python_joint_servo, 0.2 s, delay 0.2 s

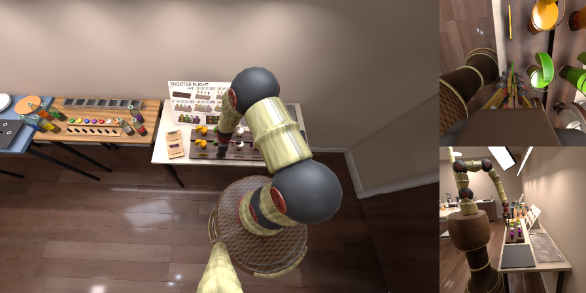R joints 2 1 74 90 11 15 -79, 422 0 79, 2 5 -100, 91 -40 0, 2. Torso joints 430. Camera 35 169 1040, 40 -16 -90, -37 -93 0
arm.servo_j([0.037, 0.009, 1.290, 1.566, 0.194, 0.253, -1.380])
arm.gripper.move(0.002)
torso.move(0.430)

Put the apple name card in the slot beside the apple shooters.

arm.servo_j([0.034, 0.036, 1.290, 1.556, 0.166, 0.239, -1.360])
arm.gripper.move(0.000)
